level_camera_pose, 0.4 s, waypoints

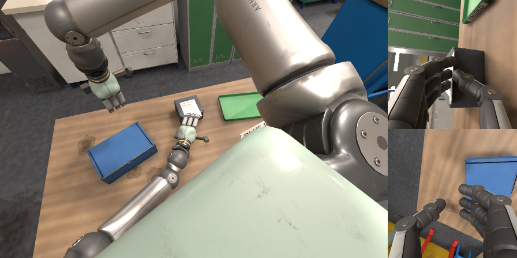R -293 463 414, -18 96 21, 61 27 -74, 20, tips 0 -20 145, 23 18 146, 0 18 146, -23 18 146. L 3 639 464, 27 16 95, 6 98 -18, 0, tips 0 8 144, 23 -3 144, 0 -7 145, -23 -7 147. Base. Head -39 57. Camera 719, 0 84 54, 100 0 0
R427616354482596521561527426020t500500500i500500500m500500500r500500500 L501660366527516595506598482000t500500500i500500500m500500500r500500500 B500500500 E500500

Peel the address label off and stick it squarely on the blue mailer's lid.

Rt500501500 L502649359526514595505599484000t500493497i500499500m500504498r500507498 E501500
